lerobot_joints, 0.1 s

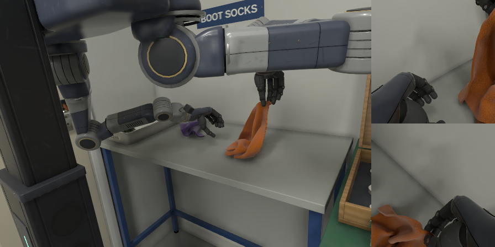R joints 57 89 -84 109 65 -70 47, 507 -195 193, 0 0 -100, 99 14 0, 2, tips 15 35 125, 22 51 126, 4 52 126, -13 47 122, -27 49 109. L joints 51 30 -97 107 -11 -47 61, 503 0 70, 39 -34 -85, -88 12 -46, 40, tips 15 -20 125, 21 -75 125, 4 -74 126, -13 -75 122, -27 -77 109. Torso joints 605. Base. Camera -247 -522 384, 71 64 -29, 64 -76 -11
{"right_j1.pos": 57.2, "right_j2.pos": 88.8, "right_j3.pos": -83.5, "right_j4.pos": 109.2, "right_j5.pos": 64.6, "right_j6.pos": -69.9, "right_j7.pos": 47.1, "right_grip.pos": 2, "right_thumb_x.pos": 14.8, "right_thumb_y.pos": 35.0, "right_thumb_z.pos": 124.6, "right_index_x.pos": 22.0, "right_index_y.pos": 51.3, "right_index_z.pos": 125.8, "right_middle_x.pos": 4.3, "right_middle_y.pos": 52.0, "right_middle_z.pos": 125.8, "right_ring_x.pos": -12.6, "right_ring_y.pos": 47.3, "right_ring_z.pos": 121.8, "right_little_x.pos": -27.2, "right_little_y.pos": 49.3, "right_little_z.pos": 109.1, "left_j1.pos": 51.2, "left_j2.pos": 29.6, "left_j3.pos": -97.3, "left_j4.pos": 107.1, "left_j5.pos": -10.9, "left_j6.pos": -46.5, "left_j7.pos": 60.8, "left_grip.pos": 41, "left_thumb_x.pos": 14.9, "left_thumb_y.pos": -19.7, "left_thumb_z.pos": 124.5, "left_index_x.pos": 20.8, "left_index_y.pos": -74.5, "left_index_z.pos": 125.3, "left_middle_x.pos": 3.8, "left_middle_y.pos": -74.2, "left_middle_z.pos": 125.6, "left_ring_x.pos": -12.7, "left_ring_y.pos": -75.1, "left_ring_z.pos": 121.8, "left_little_x.pos": -27.5, "left_little_y.pos": -76.8, "left_little_z.pos": 109.1, "t1.pos": 605.1, "forward.pos": 0.0, "left.pos": 0.0, "turn_left.pos": 0.0}

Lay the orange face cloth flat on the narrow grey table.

{"right_j1.pos": 57.2, "right_j2.pos": 88.8, "right_j3.pos": -83.6, "right_j4.pos": 109.2, "right_j5.pos": 64.6, "right_j6.pos": -69.9, "right_j7.pos": 47.0, "right_grip.pos": 0, "right_thumb_x.pos": 16.8, "right_thumb_y.pos": 54.7, "right_thumb_z.pos": 117.8, "right_index_x.pos": 20.3, "right_index_y.pos": 40.4, "right_index_z.pos": 121.5, "right_middle_x.pos": 4.6, "right_middle_y.pos": 46.1, "right_middle_z.pos": 122.9, "right_ring_x.pos": -12.6, "right_ring_y.pos": 47.2, "right_ring_z.pos": 121.8, "right_little_x.pos": -27.1, "right_little_y.pos": 49.9, "right_little_z.pos": 109.0, "left_j1.pos": 48.6, "left_j2.pos": 27.4, "left_j3.pos": -94.4, "left_j4.pos": 100.9, "left_j5.pos": -9.8, "left_j6.pos": -35.5, "left_j7.pos": 63.8, "left_grip.pos": 41, "left_thumb_x.pos": 15.0, "left_thumb_y.pos": -19.6, "left_thumb_z.pos": 124.6, "left_index_x.pos": 20.7, "left_index_y.pos": -74.6, "left_index_z.pos": 125.2, "left_middle_x.pos": 3.8, "left_middle_y.pos": -73.6, "left_middle_z.pos": 125.1, "left_ring_x.pos": -12.8, "left_ring_y.pos": -75.4, "left_ring_z.pos": 121.8, "left_little_x.pos": -27.4, "left_little_y.pos": -77.3, "left_little_z.pos": 109.1, "t1.pos": 605.4, "forward.pos": -0.2, "left.pos": 0.0, "turn_left.pos": 0.0}
